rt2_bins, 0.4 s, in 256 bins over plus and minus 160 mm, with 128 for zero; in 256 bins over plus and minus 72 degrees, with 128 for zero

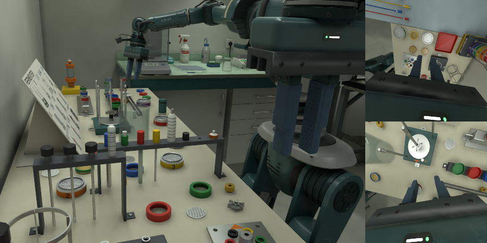R 337 -633 204, 19 12 -97, 43 -90 -3, 42. L 363 418 332, 0 1 -100, 100 -6 0, 22. Base. Camera 580 661 449, -33 -89 -32, -94 33 5

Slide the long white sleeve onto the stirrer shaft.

0 120 101 66 118 145 112 158 128 128 128 128 128 128 205 128 128 128
